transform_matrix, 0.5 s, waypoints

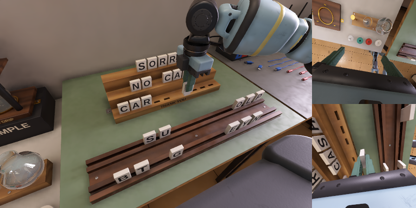R 497 -285 987, 0 0 -100, -100 1 0, 11. L 402 381 1117, 0 0 -100, 0 -100 0, 110. Base. Head -24 46. Camera 195 -33 1291, 63 -28 -72, -41 -91 0
right matrix: -0.008 -1.000 -0.001 0.497 -1.000 0.008 0.004 -0.285 -0.004 0.001 -1.000 0.987; gripper: 0.011
left matrix: 1.000 0.001 0.000 0.402 0.001 -1.000 0.001 0.381 0.000 -0.001 -1.000 1.117; gripper: 0.110
base: 0.000 0.000 0.000
head: -0.420 0.804

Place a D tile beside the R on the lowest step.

right matrix: -0.009 -1.000 0.003 0.553 -1.000 0.009 0.005 -0.202 -0.005 -0.003 -1.000 0.952; gripper: 0.000
left matrix: 1.000 0.001 0.000 0.402 0.001 -1.000 0.000 0.381 0.000 0.000 -1.000 1.117
